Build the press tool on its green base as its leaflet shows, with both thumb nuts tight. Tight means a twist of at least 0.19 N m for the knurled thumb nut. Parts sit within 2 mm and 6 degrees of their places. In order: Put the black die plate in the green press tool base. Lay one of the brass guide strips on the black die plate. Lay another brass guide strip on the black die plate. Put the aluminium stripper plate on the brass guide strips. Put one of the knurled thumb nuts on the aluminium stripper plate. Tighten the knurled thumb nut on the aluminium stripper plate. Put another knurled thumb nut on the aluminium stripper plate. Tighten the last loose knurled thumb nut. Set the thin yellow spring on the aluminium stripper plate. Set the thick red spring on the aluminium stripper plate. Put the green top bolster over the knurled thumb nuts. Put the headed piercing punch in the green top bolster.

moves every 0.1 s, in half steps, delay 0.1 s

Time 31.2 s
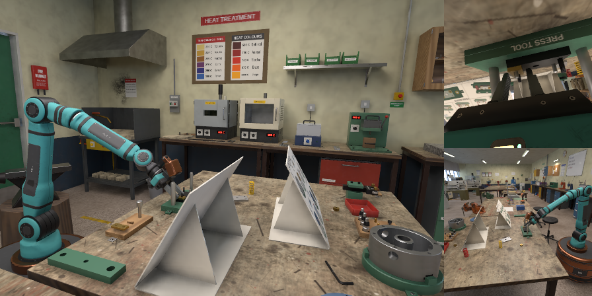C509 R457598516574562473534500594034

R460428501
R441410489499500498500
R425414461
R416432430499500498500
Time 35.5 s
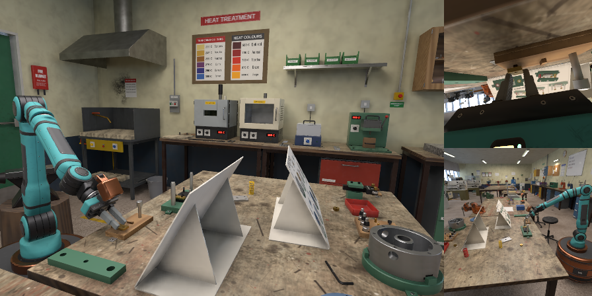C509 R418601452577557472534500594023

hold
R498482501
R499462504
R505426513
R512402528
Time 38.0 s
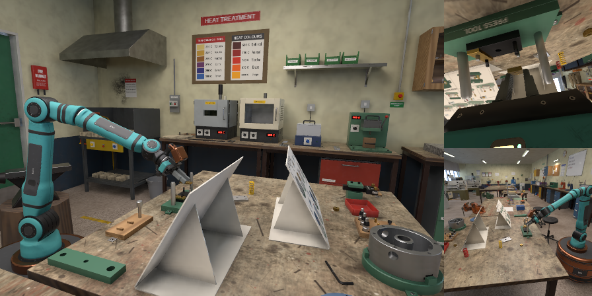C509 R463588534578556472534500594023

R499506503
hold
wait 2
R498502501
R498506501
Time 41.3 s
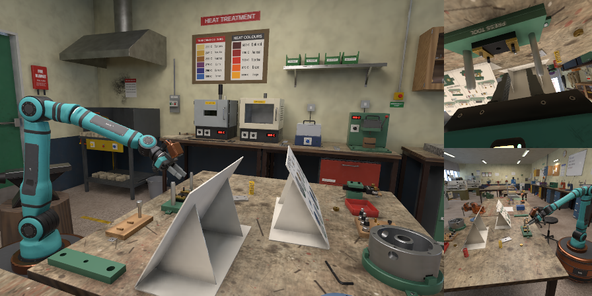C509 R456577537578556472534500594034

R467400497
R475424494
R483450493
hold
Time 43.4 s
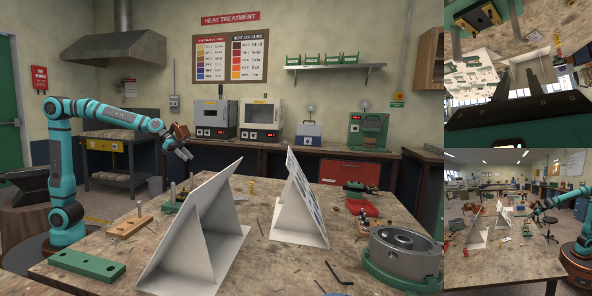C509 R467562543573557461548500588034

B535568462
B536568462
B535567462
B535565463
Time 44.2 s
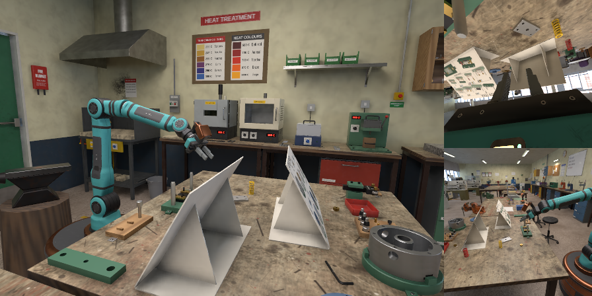C509 R489561551564556447564500577034

B520540477
B516532482
B512524487
B508515492
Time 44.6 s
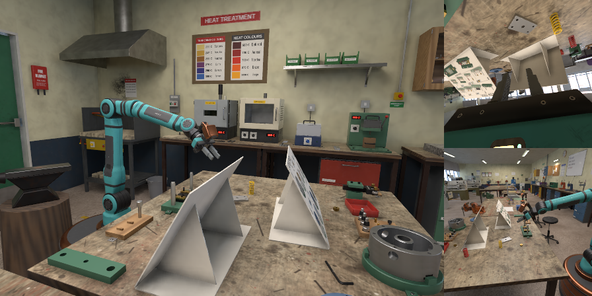C509 R495562552561556444568500573034

hold
hold
hold
hold
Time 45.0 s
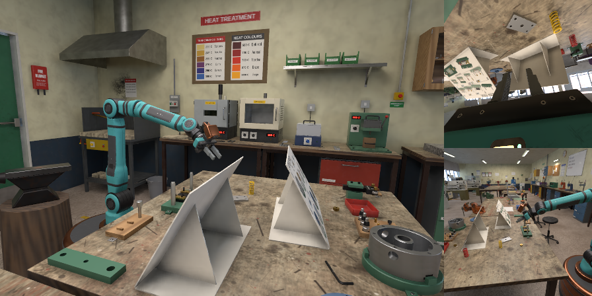C509 R496561551560556444568500573034

hold
R504506499501506501540
R511514498501512501540
R526530492503522503540
R538544490504532504540
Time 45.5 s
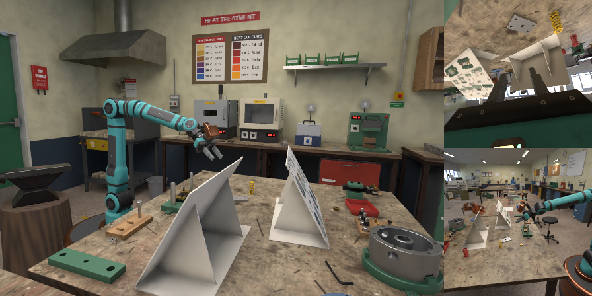C509 R497562551559557442570500571057

R545554488507538507535
R547558488508542507500
R548558486508542506500
R548558489508544506500
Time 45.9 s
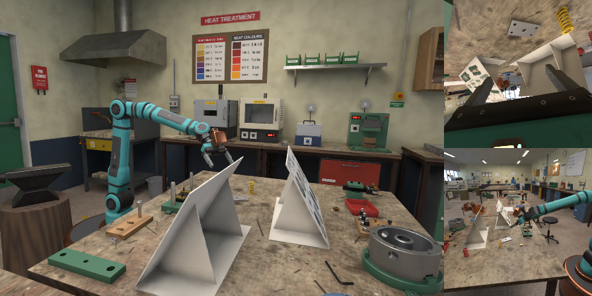C509 R504571549544561434583500556110

R548560489509544505500
R550560489509544504500
R549564488507542503500
R548570485508540503500
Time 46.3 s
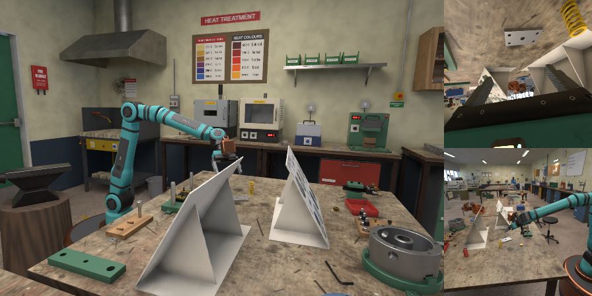C509 R513583547522566428595500530110

R540572482508534502500
R531568482506526501500
R515546484
R505524491
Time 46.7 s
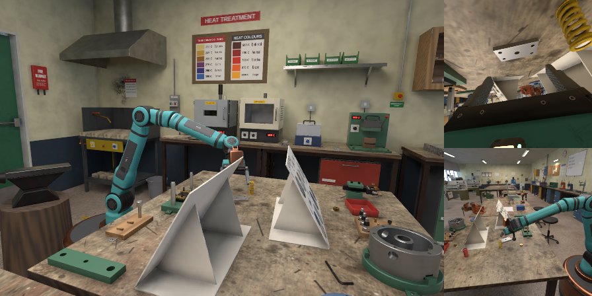C509 R520594544509569428599500512110

R498504498500502500500
hold
hold
hold
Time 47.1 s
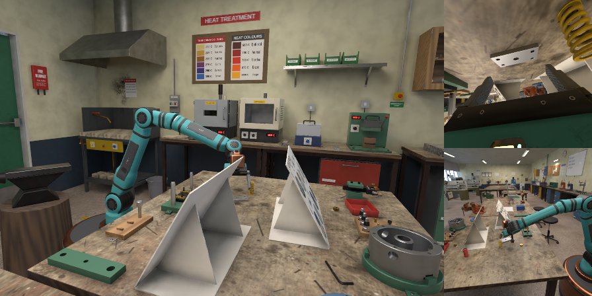C509 R521597543506569428600500509110

R498498500
hold
R498500498
hold
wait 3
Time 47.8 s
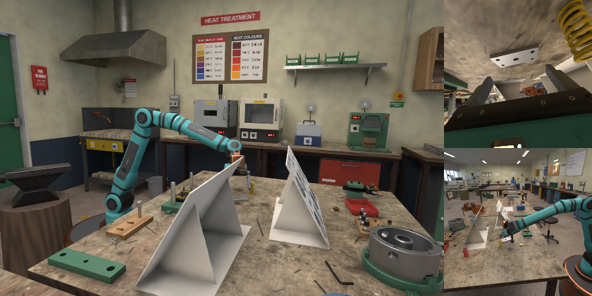C509 R521597543506569428600500509110

R498508496
R499518492500500498500
R502536484
R502544482
R502542482
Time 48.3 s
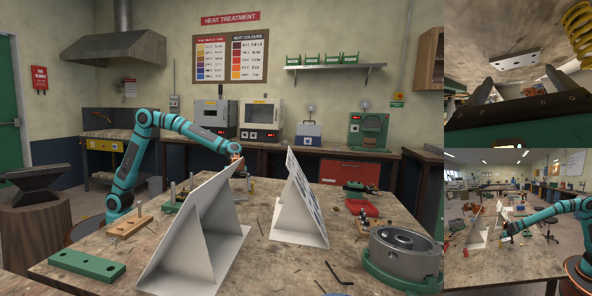C509 R521602541507570428600500509110

R499532486500498500500
R497518490
hold
R498502498
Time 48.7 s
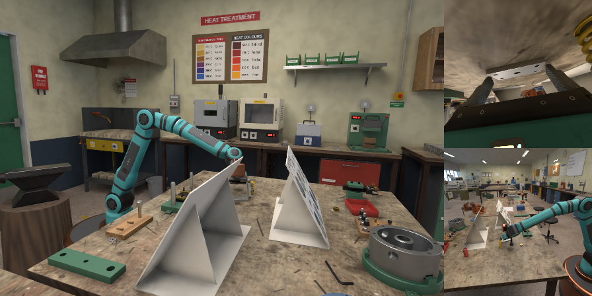C509 R521607539507570429599500510110

hold
hold
R498498500500500500460
R498498500500500500460
R498498500500500500460
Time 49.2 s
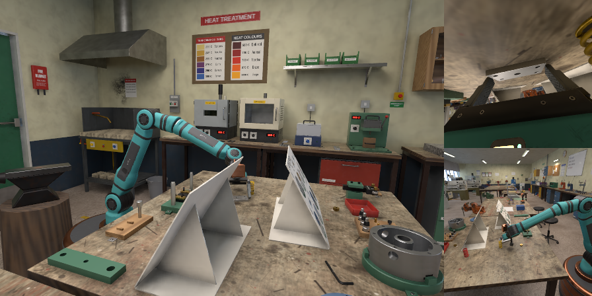C509 R521607539508570429599500510100

R498498500500500500490
R498498500500500500490
R498498500500500500490
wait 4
R498482502
R496464500
R480436496500490500500
R459420490500480498500
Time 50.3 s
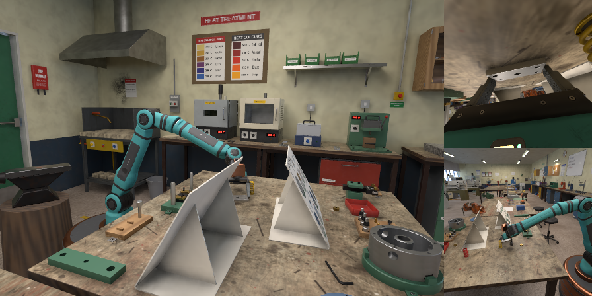C509 R521606539507570429599500510099

R435414485500466498500
R422422482500460498500
R416432479500454500500
R414436479500454500500
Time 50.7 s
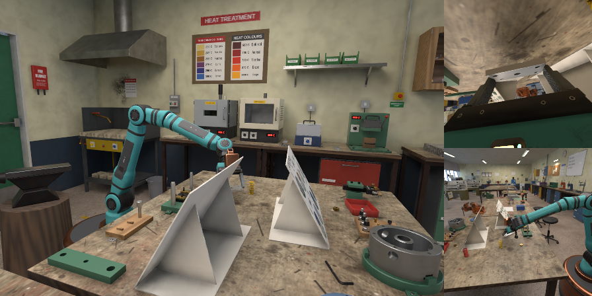C509 R511592536521570431596500529099

R412436480500454500500
R410434482498454499500
R411436482498454499500
R412438483500454500500
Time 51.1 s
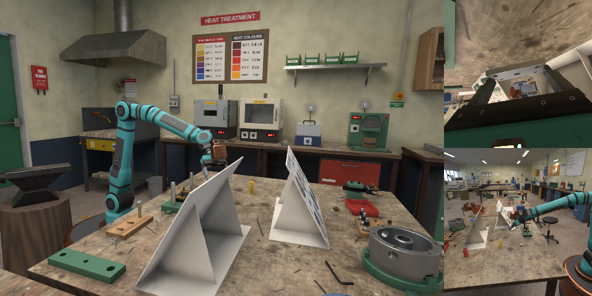C509 R496581533539570440584500554099

R415444483500456500500
R418456484500456500500
R421470485500458500500
R422484486500460500500
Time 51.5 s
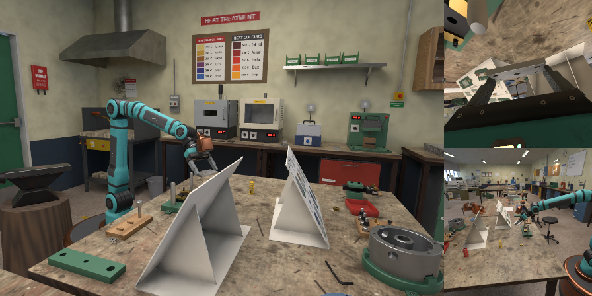C509 R484574530551570450570500572099

R420502487500460500500
R419518486500458500500
R422546488500458500500
R428570489500462500500
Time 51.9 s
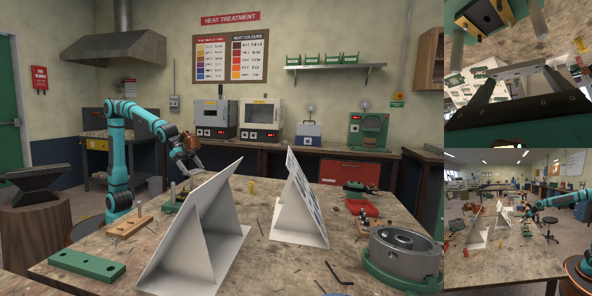C509 R471573527562570464551500586099

R447582493500472500500
R468578497500484500500
R486552501
R494528502498498501500
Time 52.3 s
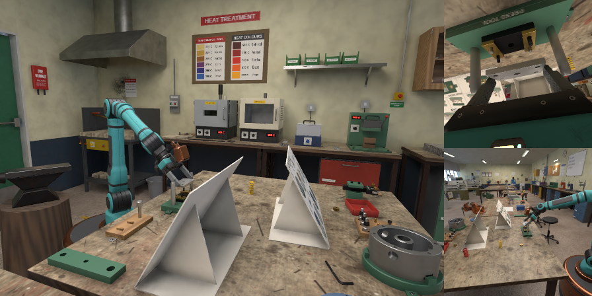C509 R461588525568570476534499594099

hold
hold
hold
R499496503
